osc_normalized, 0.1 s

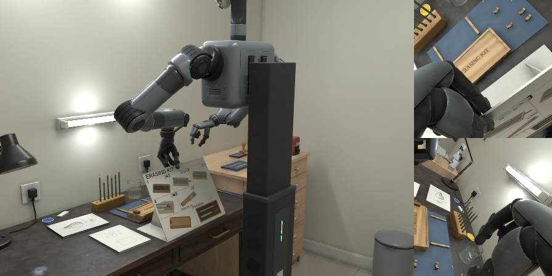R 459 -215 286, 18 32 -93, 42 83 37, 17, tips 17 23 123, 26 70 125, 6 44 75, -13 41 66. L 309 85 242, -60 -1 -80, -80 -2 60, 0, tips 17 -38 123, 24 -52 125, 6 -52 124, -14 -42 57. Base. Camera -901 1301 696, 64 -75 -19, -76 -65 0

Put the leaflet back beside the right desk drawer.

[0.000, 0.000, 0.000, 0.000, 0.000, 0.000, 0.65, 0.000, 0.000, 0.000, 0.000, 0.000, 0.000, 0.000, 0.000, 0.000, 0.000, 0.000, 0.000, 0.000, 0.000, -0.013, 0.000, 0.000, 0.000, 1.00, 0.000, 0.000, 0.000, 0.000, 0.000, 0.000, 0.000, 0.000, 0.000, 0.000, 0.000, 0.000, 0.000, 0.000, 0.000]
